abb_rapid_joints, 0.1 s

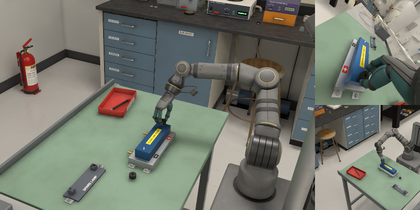R joints -95 -54 -93 96 -21 66 -66, 456 -95 87, 0 -1 -100, 43 90 -1, 17, tips 12 24 104, 19 55 106, 4 53 105. Torso joints 467. Base. Camera 43 1015 842, 32 -80 -50, -92 -40 5
MoveAbsJ [-94.6,-54.0,-93.3,96.2,-21.4,65.7,-66.1], vmax, fine, tool0;
g_MoveTo 17.2;
Set_thumb [11.9,24.0,104.0];
Set_index [18.7,54.5,105.7];
Set_middle [3.7,52.9,105.4];
Set_torso [466.5];
Set_base [0.0,0.0,0.0];

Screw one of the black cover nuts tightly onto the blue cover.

MoveAbsJ [-77.3,-32.9,-88.6,115.7,-14.4,36.1,-34.3], vmax, fine, tool0;
g_MoveTo 2.3;
Set_thumb [14.7,38.8,99.6];
Set_index [17.0,42.5,101.5];
Set_middle [4.1,48.2,103.6];
Set_base [0.0,-0.1,0.0];
